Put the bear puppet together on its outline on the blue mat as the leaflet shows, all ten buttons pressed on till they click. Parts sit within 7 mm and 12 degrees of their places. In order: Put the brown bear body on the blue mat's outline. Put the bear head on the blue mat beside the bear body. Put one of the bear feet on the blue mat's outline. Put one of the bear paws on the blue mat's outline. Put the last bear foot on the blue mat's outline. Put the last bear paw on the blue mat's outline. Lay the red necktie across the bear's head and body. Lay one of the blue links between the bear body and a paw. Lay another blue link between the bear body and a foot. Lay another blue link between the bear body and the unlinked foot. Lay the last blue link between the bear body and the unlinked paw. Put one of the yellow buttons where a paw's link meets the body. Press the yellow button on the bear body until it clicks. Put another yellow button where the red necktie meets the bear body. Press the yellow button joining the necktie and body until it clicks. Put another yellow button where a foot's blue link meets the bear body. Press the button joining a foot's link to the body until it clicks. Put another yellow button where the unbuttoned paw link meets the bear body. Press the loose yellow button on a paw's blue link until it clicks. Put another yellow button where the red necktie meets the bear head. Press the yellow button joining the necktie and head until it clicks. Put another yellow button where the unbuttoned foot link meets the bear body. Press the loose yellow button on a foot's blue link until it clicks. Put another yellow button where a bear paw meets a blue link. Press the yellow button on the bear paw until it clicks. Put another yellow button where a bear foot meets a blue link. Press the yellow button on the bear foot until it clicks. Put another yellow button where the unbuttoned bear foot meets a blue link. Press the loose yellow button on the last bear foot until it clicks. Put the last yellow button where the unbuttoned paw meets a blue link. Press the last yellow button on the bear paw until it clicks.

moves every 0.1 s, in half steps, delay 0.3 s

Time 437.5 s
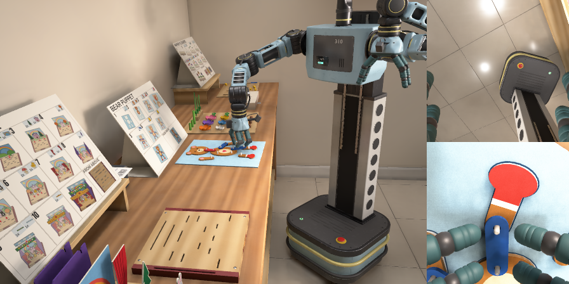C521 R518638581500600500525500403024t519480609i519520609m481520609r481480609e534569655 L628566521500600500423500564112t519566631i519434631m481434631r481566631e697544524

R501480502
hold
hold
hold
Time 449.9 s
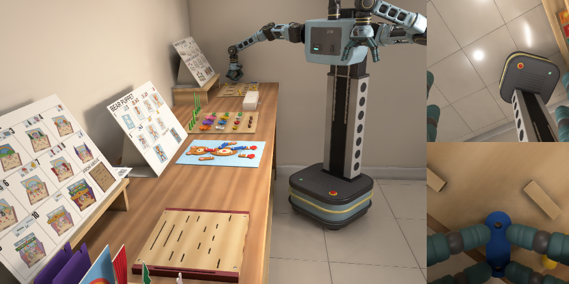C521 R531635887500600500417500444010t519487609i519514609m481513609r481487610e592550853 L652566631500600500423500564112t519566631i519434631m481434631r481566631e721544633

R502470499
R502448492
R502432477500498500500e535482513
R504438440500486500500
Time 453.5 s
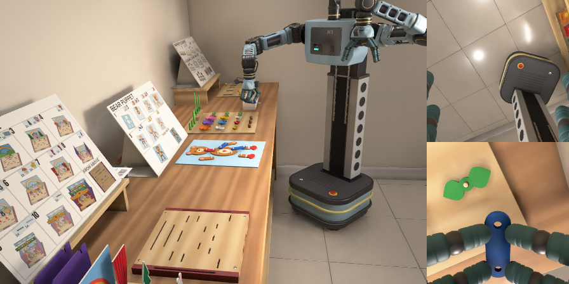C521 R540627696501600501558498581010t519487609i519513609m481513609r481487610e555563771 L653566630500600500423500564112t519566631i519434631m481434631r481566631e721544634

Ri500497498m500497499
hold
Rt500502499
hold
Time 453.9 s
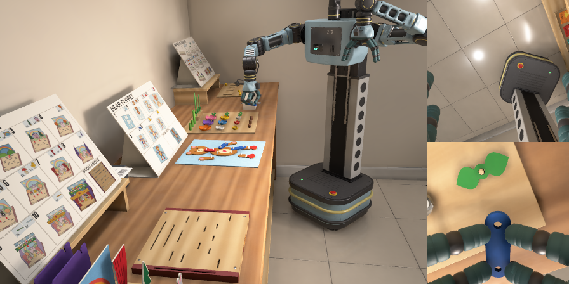C521 R540628692500600500558500582010t519487609i519513609m481513609r481487610e557563766 L653566630500600500423500564112t519566631i519434631m481434631r481566631e721544634

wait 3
R502500506
R500500507
hold
hold
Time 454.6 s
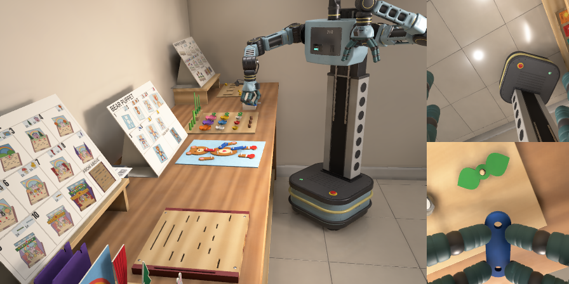C521 R540628691500600500558500581009t519488609i519513609m481513609r481487610e557563766 L653566630500600500423500564112t519566631i519434631m481434631r481566631e721544634

hold
hold
B503503500
B508507500
B515513500
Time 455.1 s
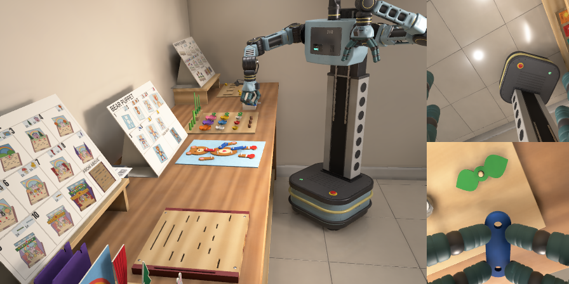C521 R540628692500600500558500581010t519487609i519513609m481513609r481487610e557563766 L653566630500600500423500564112t519566631i519434631m481434631r481566631e721544634

B522519500
B528525500
B533529500
B538534500
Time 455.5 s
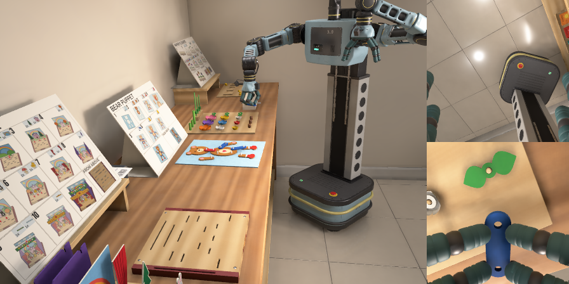C521 R539628689500600500558500581010t519487609i519514609m481513609r481487610e556563762 L652565627500600499423500564112t519566631i519434631m481434631r481566631e720544629

B543538500
B547541500
B550543500
B552545500
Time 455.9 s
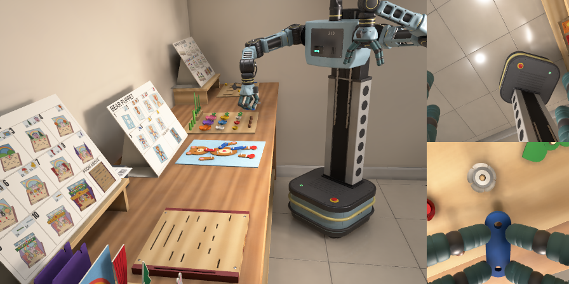C521 R535628670500600500558500581010t519487609i519514609m481513609r481487610e552563744 L648566608500600500423500564112t519566631i519434631m481434631r481566631e716544612

B553547500
B554548500
B554548500
B553546500
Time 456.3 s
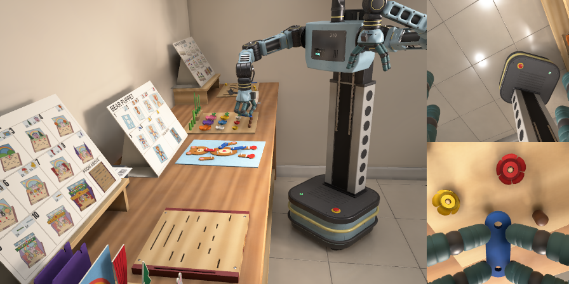C521 R529628643500600500558500581010t519487609i519514609m481513610r481487610e546563717 L641566581500600500423500564112t519566631i519434631m481434631r481566631e710544584

B551544500
B548542500
B545540500
B540536500
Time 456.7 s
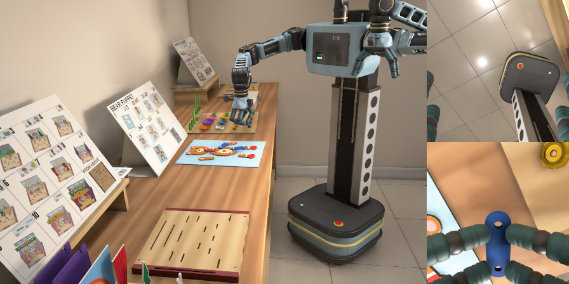C521 R523628613500600500558500581010t519487609i519514609m481513610r481487610e539563688 L635566551500600500423500564112t519566631i519434631m481434631r481566631e704544555

B535531500
B530526500
B525522500
B518516500
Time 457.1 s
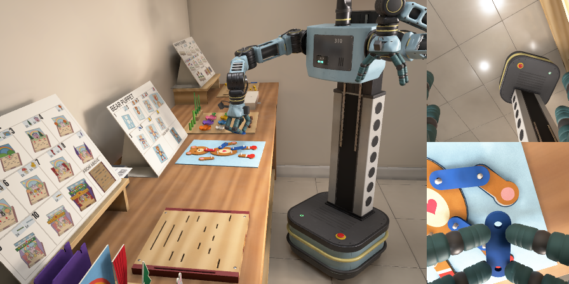C521 R517628588500600500558500581010t519487609i519514609m481513610r481487610e534563663 L629566526500600500423500564112t519566631i519434631m481434631r481566631e698544530

B512510500
hold
hold
hold
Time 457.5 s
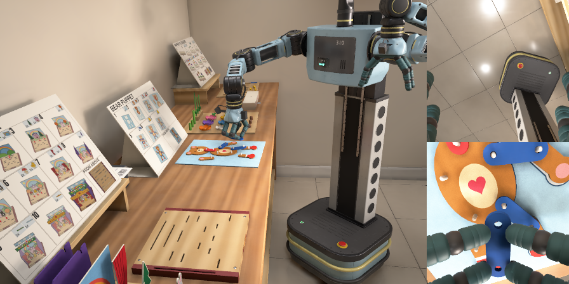C521 R514628574500600500558500581010t519487609i519514609m481513610r481487610e530563649 L626566512500600500423500564112t519566631i519434631m481434631r481566631e695544515

hold
hold
R502508499
R504518502
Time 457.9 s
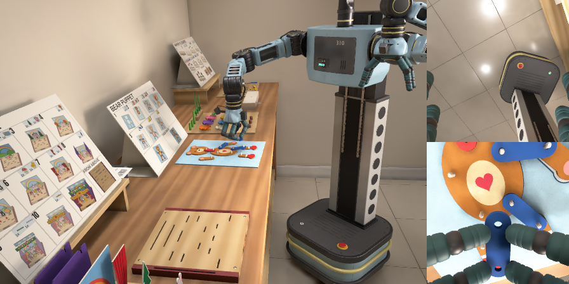C521 R513628573500600500558500581010t519487609i519514609m481513610r481487610e530563647 L626565511500600500423500564112t519566631i519434631m481434631r481566631e695544514

R507528503
R508536502
R508534502m500497497r500502499
R506526501
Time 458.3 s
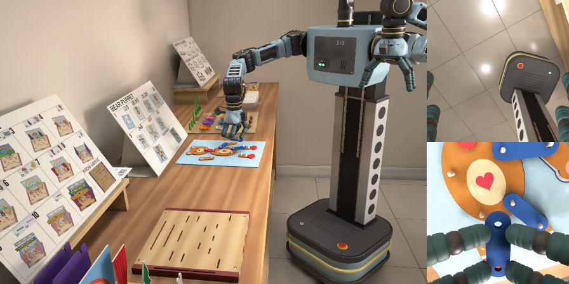C521 R514629572500600500558500581010t519487609i519514609m481513610r481487610e530564647 L626566510500600500423500564112t519566631i519434631m481434631r481566631e695544514

hold
R502506503
hold
hold
